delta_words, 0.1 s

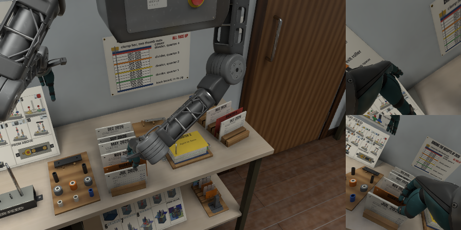R -139 775 729, -18 98 8, -30 -13 95, 13, tips 15 33 124, 24 61 125, 6 61 125, -10 41 66. L -463 620 956, 0 100 0, 39 0 -92, 96, tips 15 12 123, 21 -106 124, 4 -106 125, -13 -107 122. Base. Camera 915, 0 61 79, 100 0 0

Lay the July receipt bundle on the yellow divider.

R away 1 tipaway 0 close 1t501500500r500500500 L right 0 B500500500
